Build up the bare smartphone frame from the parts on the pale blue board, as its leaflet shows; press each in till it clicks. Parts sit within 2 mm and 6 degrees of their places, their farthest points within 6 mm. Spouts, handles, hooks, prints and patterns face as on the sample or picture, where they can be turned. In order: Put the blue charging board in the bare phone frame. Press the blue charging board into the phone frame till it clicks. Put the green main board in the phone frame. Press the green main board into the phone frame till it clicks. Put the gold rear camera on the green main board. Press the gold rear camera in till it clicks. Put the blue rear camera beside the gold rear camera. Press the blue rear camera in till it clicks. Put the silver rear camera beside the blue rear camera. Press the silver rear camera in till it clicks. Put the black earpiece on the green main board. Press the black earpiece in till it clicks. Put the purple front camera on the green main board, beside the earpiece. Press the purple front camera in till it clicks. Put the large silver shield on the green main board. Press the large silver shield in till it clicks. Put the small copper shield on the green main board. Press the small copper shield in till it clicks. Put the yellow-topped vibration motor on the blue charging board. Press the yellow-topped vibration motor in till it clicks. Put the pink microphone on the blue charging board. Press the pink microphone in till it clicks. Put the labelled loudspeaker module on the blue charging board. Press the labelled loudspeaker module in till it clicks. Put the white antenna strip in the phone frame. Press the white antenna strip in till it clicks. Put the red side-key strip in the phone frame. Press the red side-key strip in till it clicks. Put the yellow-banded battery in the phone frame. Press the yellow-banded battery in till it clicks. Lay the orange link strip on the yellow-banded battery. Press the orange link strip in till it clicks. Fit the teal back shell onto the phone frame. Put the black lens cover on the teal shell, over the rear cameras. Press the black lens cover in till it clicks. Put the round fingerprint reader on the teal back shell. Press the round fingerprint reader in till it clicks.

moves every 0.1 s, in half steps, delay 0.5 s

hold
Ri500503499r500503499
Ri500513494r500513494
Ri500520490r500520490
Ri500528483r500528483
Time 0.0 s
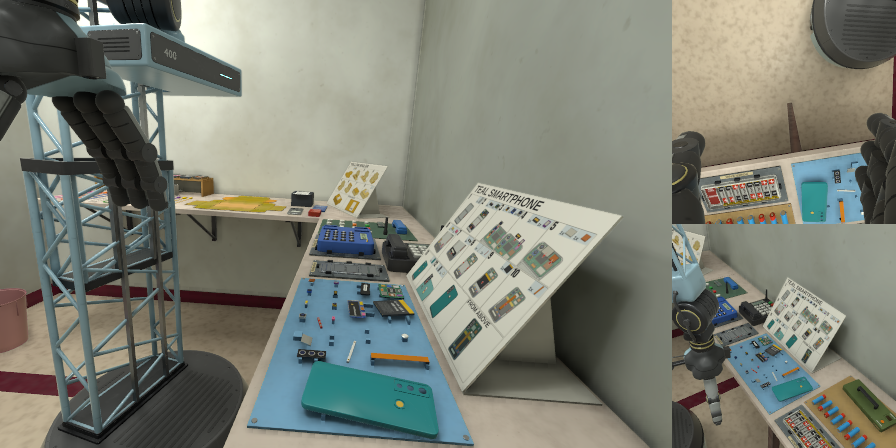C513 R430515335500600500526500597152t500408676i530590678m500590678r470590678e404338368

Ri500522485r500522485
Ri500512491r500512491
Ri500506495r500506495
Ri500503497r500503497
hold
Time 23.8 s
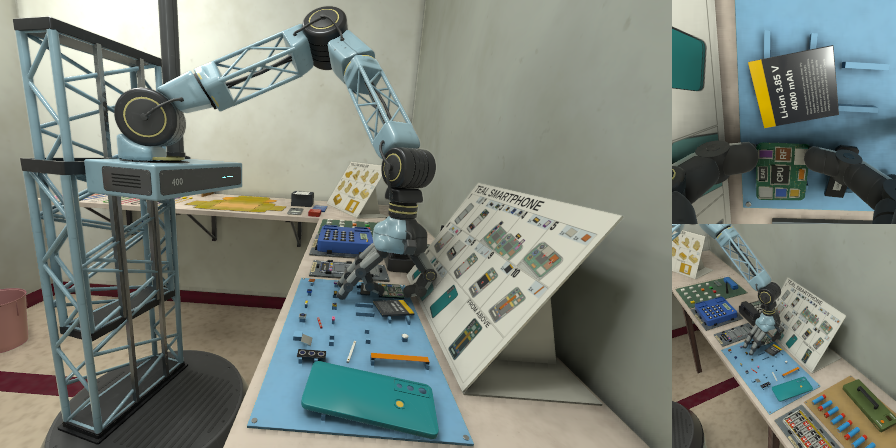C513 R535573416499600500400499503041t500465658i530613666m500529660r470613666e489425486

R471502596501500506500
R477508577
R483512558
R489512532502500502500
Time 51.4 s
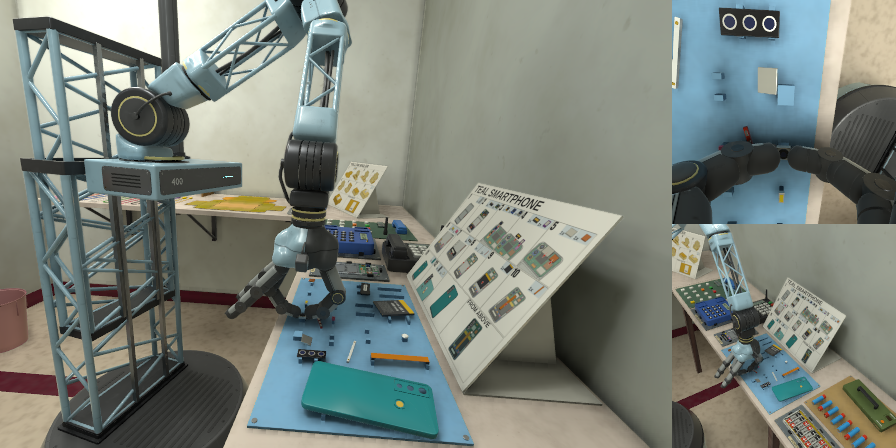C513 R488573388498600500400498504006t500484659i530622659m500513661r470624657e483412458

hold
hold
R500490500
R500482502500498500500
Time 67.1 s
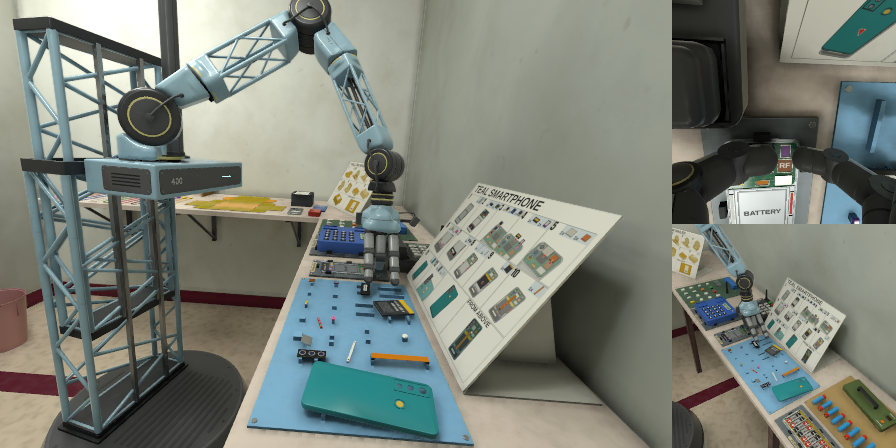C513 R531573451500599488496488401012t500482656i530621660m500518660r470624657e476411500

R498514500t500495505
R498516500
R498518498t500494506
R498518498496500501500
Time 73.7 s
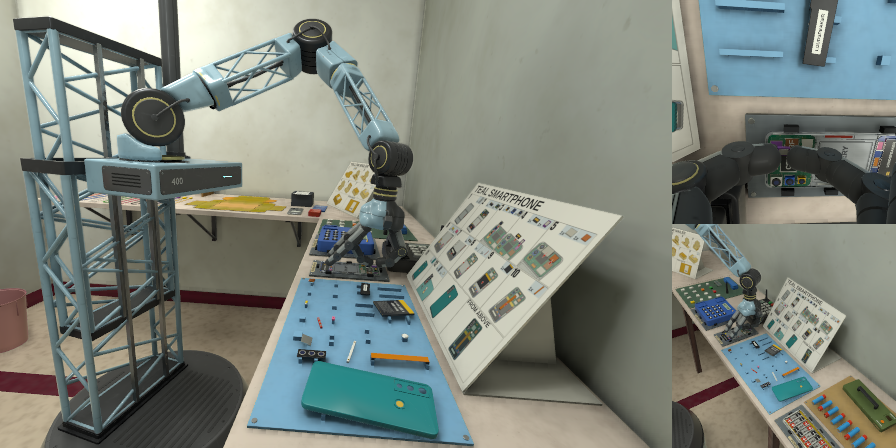C513 R528569449494600499400494504005t500485658i530616664m500513661r470616664e477422515

R500508500500498500500
R500516500500496500500
R500516498
R500510500
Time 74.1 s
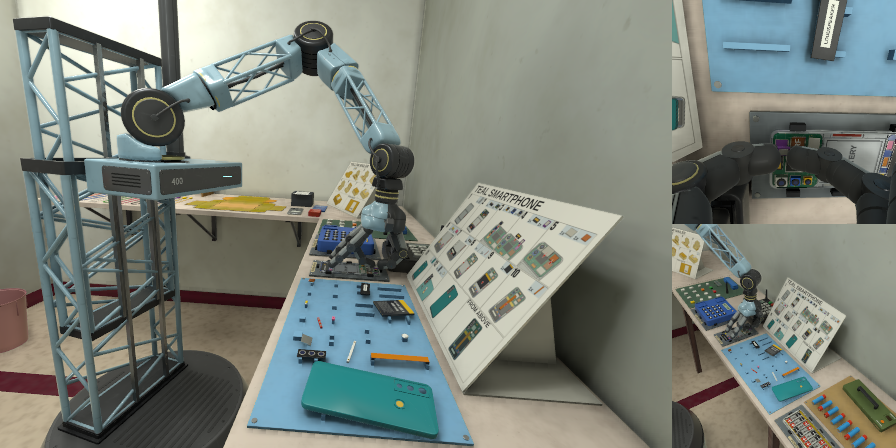C513 R530571451494600500400494504005t500485658i530616664m500513661r470616664e478423515

hold
hold
hold
Rt500501500i500502499m500498499
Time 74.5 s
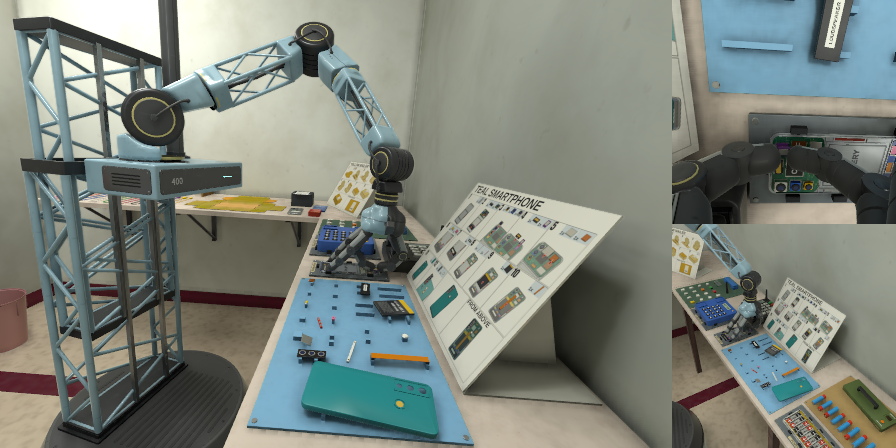C513 R530572451494600500400494503005t500485658i530616664m500513661r470616664e478424514

Rt500501500i500501500m500499500
Rt500499500m500501500
hold
Rt500498500i500499501m500502500
Rt500498500i500504497m500503500r500504497
Ri500506495r500506495
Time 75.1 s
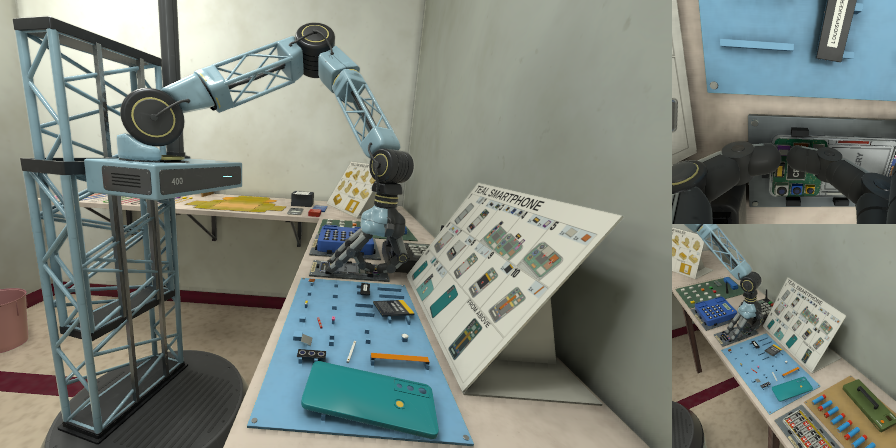C513 R530574451494600500400494502005t500485658i530616664m500513661r470616664e479425514

Ri500506495r500507494
Ri500505495
Ri500504496m500500499r500503497
Rr500502498
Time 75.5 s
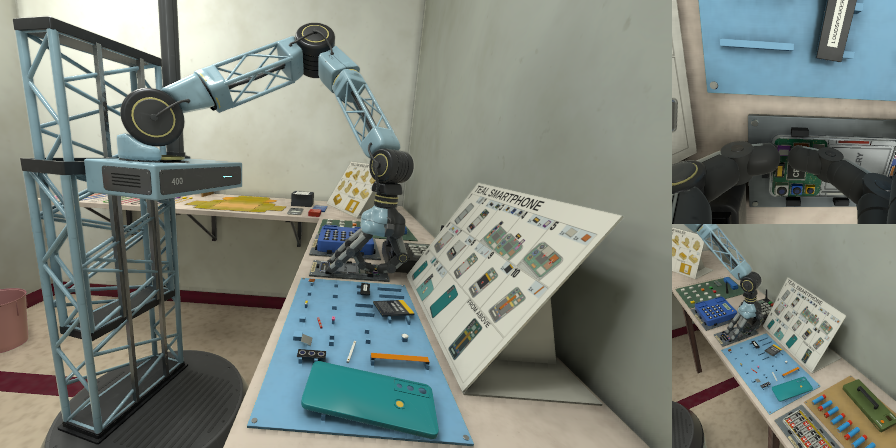C513 R530574451494600500400494502007t500484658i530616664m500514661r470616664e479425514

Ri500505496
hold
R498496500
R498490498
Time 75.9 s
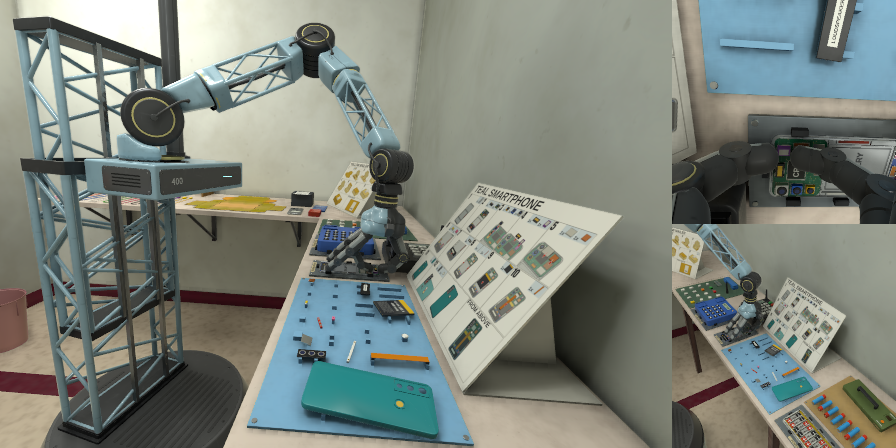C513 R530574451494600500400494502010t500483658i530621660m500516661r470623658e479425514

R496490499500500502500
R492494500501500504500
R484498500501500506500
R478498499500500510500e499510512
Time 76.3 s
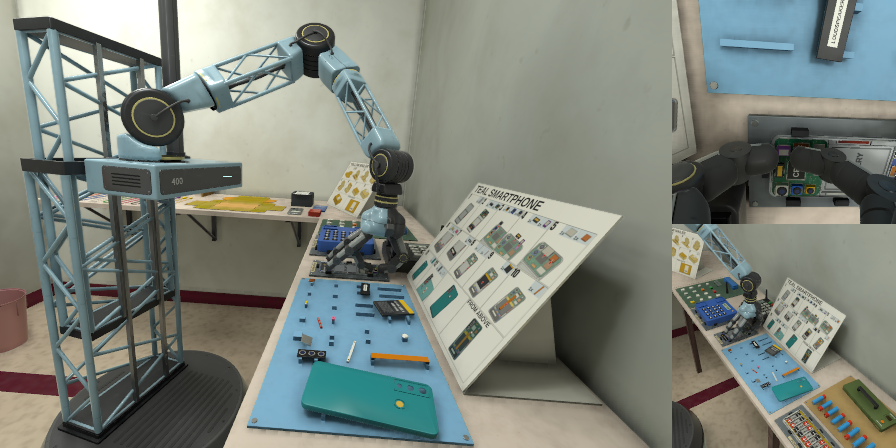C513 R530574451494600500400494502010t500483658i530623658m500516660r470624657e479425514

R480500500500500508500e501512513
R490506500e503508505
R497510497e504508499
R500512498e505508497
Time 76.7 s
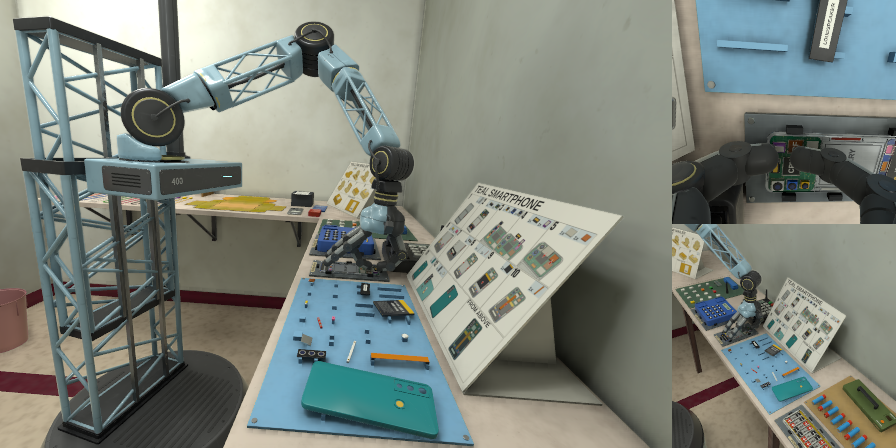C513 R528572450492600500400492502010t500483658i530625657m500516660r470624657e478424514

R500512500
R500514500
R498516500500500502500t500497502
Rt500496504
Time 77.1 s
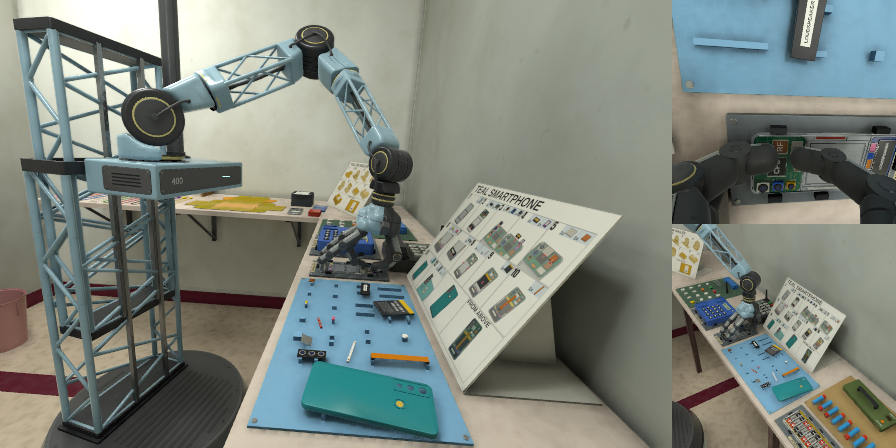C513 R525573451488599500401488502010t500483658i530625657m500516660r470624657e478425516

Rt500495505
Rt500495506
Rt500494506
R498504502t500490507m500503500
